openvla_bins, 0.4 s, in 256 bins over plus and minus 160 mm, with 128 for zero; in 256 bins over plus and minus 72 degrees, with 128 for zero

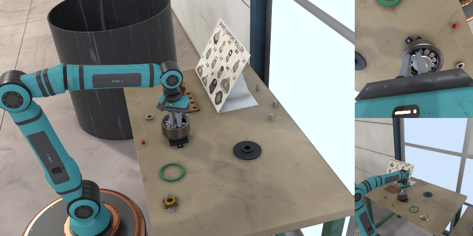R -4 21 1613, 10 81 58, -95 -11 31, 16. Base. Camera 1063, -10 -80 -59

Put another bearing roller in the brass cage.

131 123 123 128 128 128 68 128 128 128
